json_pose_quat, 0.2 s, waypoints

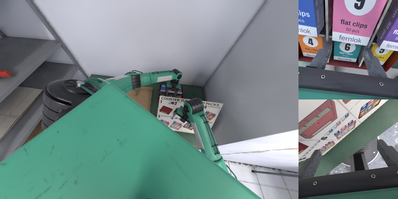R 424 24 1010, 0 0 -100, 0 -100 0, 110. L 637 223 889, -23 -15 -96, 52 -85 0, 65. Base. Camera 109 45 1658, 40 33 -85, 64 -77 0
{"right": {"position": [0.424, 0.024, 1.010], "rotation": [0.001, 1.000, 0.000, -0.001], "gripper": 0.110}, "left": {"position": [0.637, 0.223, 0.889], "rotation": [0.039, 0.953, 0.268, -0.134], "gripper": 0.065}, "base": [0.000, 0.000, 0.000]}

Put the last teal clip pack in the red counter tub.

{"right": {"rotation": [0.001, 1.000, 0.000, 0.000]}, "left": {"position": [0.637, 0.223, 0.909], "rotation": [0.041, 0.953, 0.271, -0.132], "gripper": 0.105}, "base": [0.000, 0.000, -0.001]}
